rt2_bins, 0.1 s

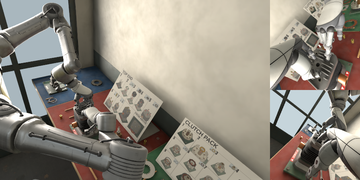R 430 -81 1020, 0 34 -94, 0 94 34, 74, tips 9 -10 133, 16 112 134, 7 47 81, -11 43 71. L 458 10 1048, 0 0 -100, -81 58 0, 26, tips 14 -22 134, 17 -78 135, 7 -48 68, -11 -47 60. Base. Camera 155 -748 1757, 53 62 -58, 80 -59 11

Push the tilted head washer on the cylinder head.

0 128 127 128 128 128 128 76 128 128 128 128 126 129 128 128 128 128 128 128 128 128 128 128 128 128 230 128 128 128 128 128 128 128 128 128 128 128 128 128 128 128
